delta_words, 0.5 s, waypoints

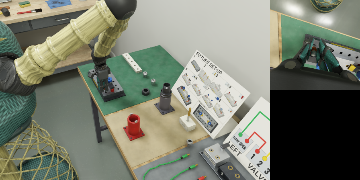R -190 966 1131, 0 100 -1, -44 1 90, 19. Camera 1894, 0 66 75, 100 0 0

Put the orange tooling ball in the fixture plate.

R right 1 down 11 away 1 close 19
